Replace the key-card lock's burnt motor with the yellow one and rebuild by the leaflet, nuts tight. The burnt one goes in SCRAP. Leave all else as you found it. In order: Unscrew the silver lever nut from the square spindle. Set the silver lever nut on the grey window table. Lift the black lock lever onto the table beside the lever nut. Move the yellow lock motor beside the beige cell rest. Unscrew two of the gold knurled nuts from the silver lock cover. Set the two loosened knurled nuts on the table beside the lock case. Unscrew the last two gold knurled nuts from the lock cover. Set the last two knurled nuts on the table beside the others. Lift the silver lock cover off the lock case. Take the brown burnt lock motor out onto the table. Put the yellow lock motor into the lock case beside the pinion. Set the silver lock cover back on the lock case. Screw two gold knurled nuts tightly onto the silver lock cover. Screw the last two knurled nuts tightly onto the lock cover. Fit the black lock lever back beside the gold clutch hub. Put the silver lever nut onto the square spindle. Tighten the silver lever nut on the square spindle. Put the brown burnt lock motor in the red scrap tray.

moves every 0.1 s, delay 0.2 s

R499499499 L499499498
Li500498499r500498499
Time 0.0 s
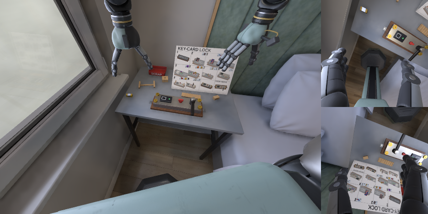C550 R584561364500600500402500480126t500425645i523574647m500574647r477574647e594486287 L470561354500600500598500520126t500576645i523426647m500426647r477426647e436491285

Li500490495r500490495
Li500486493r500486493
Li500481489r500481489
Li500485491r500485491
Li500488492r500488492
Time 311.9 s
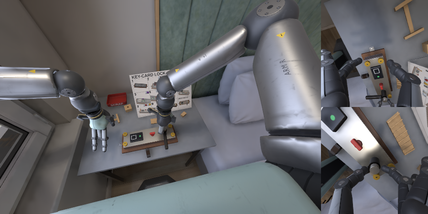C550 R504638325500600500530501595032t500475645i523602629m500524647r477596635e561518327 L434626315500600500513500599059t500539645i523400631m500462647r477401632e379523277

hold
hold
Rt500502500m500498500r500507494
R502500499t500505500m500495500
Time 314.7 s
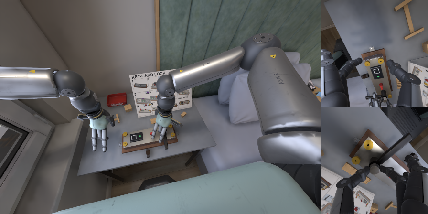C550 R505638325500600499436499423019t500481644i523578645m500517646r477580645e571536331 L434626315500600500513500599059t500539645i523400631m500462647r477401632e378523277

R500499499501559500500
R501499499501560500500e502506501
R501499500500560500500e498497500
R501499499500560500500e499497500
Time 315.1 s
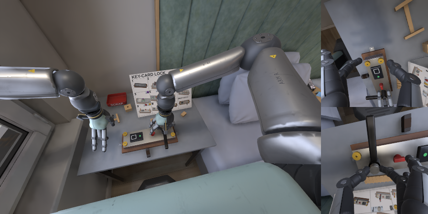C550 R505638325500600500400500502019t500481644i523578645m500517646r477580645e571536331 L434626315500600500513500599059t500539645i523400631m500462647r477401632e379522277

R500499499500559500500
R500499499500555500500e502507501
R501499499500535500500
hold
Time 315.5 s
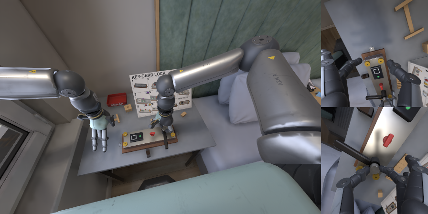C550 R505638325500600499439500579019t500481644i523578645m500517646r477580645e571537331 L434626315500600500513500599059t500539645i523400631m500462647r477401632e379523277

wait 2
Rt500507498m500489496
Rt500501500m500499500
Rt500499500m500501500
hold
Rt500499500m500500499
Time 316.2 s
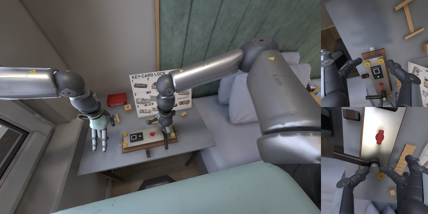C550 R505638325500600499456500590022t500480645i523578645m500519646r477580645e571538331 L434626315500600500513500599059t500539645i523400631m500462647r477401632e379523277

Rm500501500
Rt500496500m500503500
Rt500496499m500503500
Ri500503499r500503499
Rt500499500i500512493m500502500r500513493
R500499500500487500500i500514492r500513492
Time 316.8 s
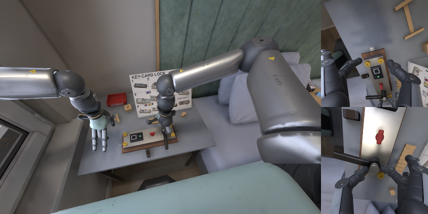C550 R505638325500600499456500590028t500476645i523578645m500522646r477580645e571538331 L434626315500600500513500599059t500539645i523400631m500462647r477401632e379523277

R500499500500463500500t500499501i500514492r500510493
R500499499500446500500i500511493r500510492e496491499
R501500498500442500500i500509493r500512490
R500499499500441501500
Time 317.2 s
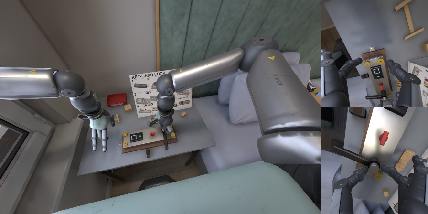C550 R505638326500600500434500575031t500475645i523592637m500523646r477591639e571537331 L434626315500600500513500599059t500539645i523400631m500462647r477401632e379523277

R500499499500440500500r500507494e496490499
R501499499500441500500r500504496
R501499499500441500500r500504496e495490498
R501500499499440500500
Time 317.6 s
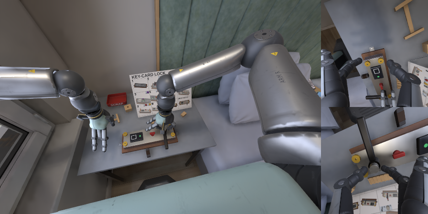C550 R505638325500600500400500497032t500474645i523598633m500523646r477599632e569533331 L434626315500600500513500599059t500539645i523400631m500462647r477401632e378523277

R500499500500441500500e494490498
R500499500500441500500i500504496
R500499499500441500500
R501500499500440500500e493489497
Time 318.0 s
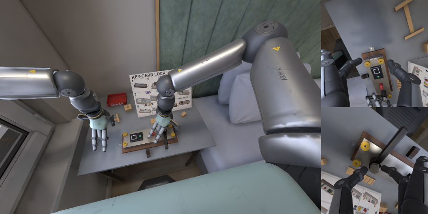C550 R505638325500600500440500420032t500474645i523598633m500523646r477599632e567529330 L434626315500600500513500599059t500539645i523400631m500462647r477401632e379523277

R501500499500440500500
R500499499500440500500
R500499499500440500500i500504496e494490497
R501499499499440500500
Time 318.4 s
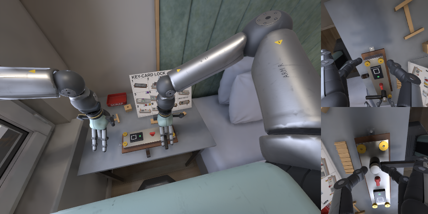C550 R505638325500600500524500403032t500474645i523598633m500523646r477599632e565524329 L434626315500600500513500599059t500539645i523400631m500462647r477401632e379523277

R501499499499441500500
R500499500500442501500
R500499500500441501500i500504496e499500500
R501499499500440500500
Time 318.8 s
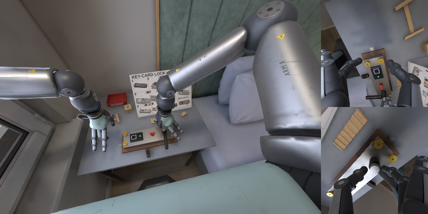C550 R505638325500600499591500460032t500474645i523597634m500523646r477599632e562520327 L434626315500600500513500599059t500539645i523400631m500462647r477401632e379522277

R501500499500440500500e499502501
R500500499500440500500e500502501
R500500499500441500500i500504497
R501499499500441500500
